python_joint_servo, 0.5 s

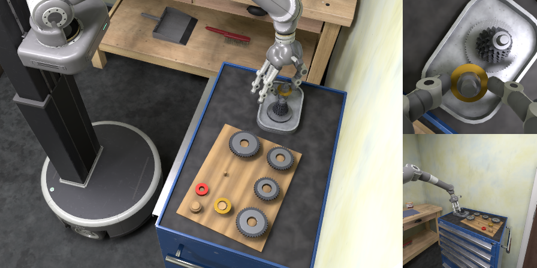R joints -38 67 -47 66 13 62 131, 785 93 73, 18 -28 -94, -85 -53 0, 44, tips 0 -36 176, 30 98 175, 0 31 178, -30 99 175. Torso joints 924. Base. Camera 739 -867 1210, -13 52 -84, 97 25 0
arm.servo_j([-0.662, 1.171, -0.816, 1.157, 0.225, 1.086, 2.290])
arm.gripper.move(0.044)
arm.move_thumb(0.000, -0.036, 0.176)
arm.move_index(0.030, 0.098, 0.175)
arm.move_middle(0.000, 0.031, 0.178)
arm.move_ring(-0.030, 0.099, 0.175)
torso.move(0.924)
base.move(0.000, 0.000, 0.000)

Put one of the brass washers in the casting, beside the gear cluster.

arm.servo_j([-0.654, 1.215, -0.799, 1.153, 0.257, 1.035, 2.312])
arm.gripper.move(0.029)
arm.move_thumb(0.000, -0.028, 0.174)
arm.move_index(0.030, 0.097, 0.176)
arm.move_middle(0.000, 0.019, 0.175)
